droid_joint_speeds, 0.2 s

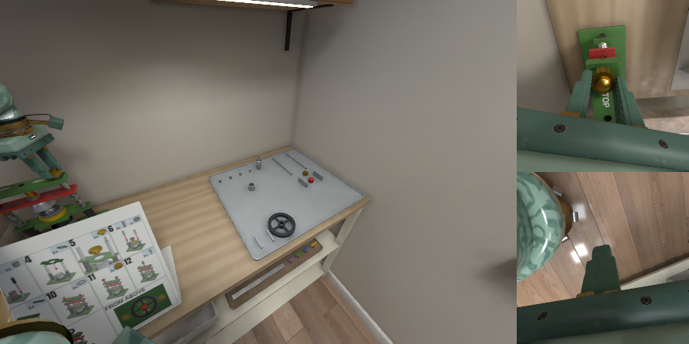R joints -8 14 -26 44 -1 -20 -2, 151 -289 466, 19 -5 -98, 66 -73 17, 0. L joints 74 87 -50 53 125 -132 135, 311 739 1102, -1 0 -100, -84 -54 1, 27. Torso joints 365. Base. Head 20 38. Camera 138 30 1414, 74 27 -62, 34 -94 0

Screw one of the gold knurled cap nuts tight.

[0.00, 0.00, 0.00, 0.00, 0.00, 0.01, 0.00, 1.00, -0.15, 0.05, 0.10, 0.10, 0.02, 0.06, -1.94, 0.85, 0.000, 0.000, 0.000, 0.00, 0.00, 0.00]
